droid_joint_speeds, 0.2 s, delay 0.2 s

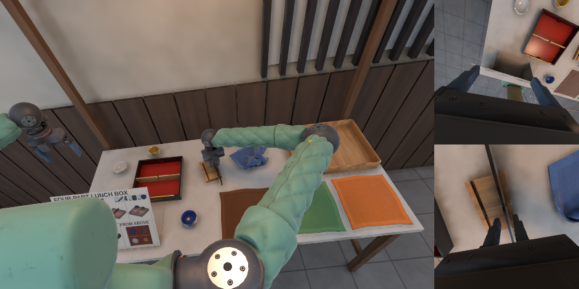R joints 79 49 -104 101 -102 69 -134, 747 -259 870, -1 0 -100, 16 -99 0, 26. L joints 94 64 -83 120 96 -98 57, 655 321 1230, 0 0 -100, 0 -100 0, 110. Torso joints 798. Base. Camera -28 -251 1878, 67 -3 -74, -16 -98 -10

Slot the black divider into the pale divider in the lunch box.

[-0.06, -0.03, -0.01, -0.05, -0.03, -0.05, -0.05, 0.76, 0.00, 0.00, 0.00, 0.00, 0.00, 0.00, 0.00, 0.00, 0.000, 0.000, 0.000, 0.00]
